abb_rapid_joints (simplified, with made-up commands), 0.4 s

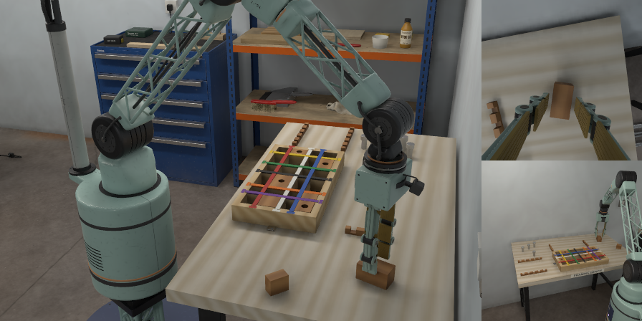R joints 81 39 92 0 49 2, 165 -819 909, 0 0 -100, -99 -12 0, 59. Torso joints 21. Base. Camera -787 -1360 1682, 62 65 -44, 71 -71 -4
MoveAbsJ [80.7,39.4,91.8,0.2,48.9,2.2], v10, fine, tool0;
g_MoveTo 59.2;
Set_torso [21.0];
Set_base [0.0,0.0,0.0];

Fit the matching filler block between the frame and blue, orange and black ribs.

MoveAbsJ [80.7,39.9,92.3,0.2,47.9,2.1], v30, fine, tool0;
Set_base [0.0,0.1,0.0];
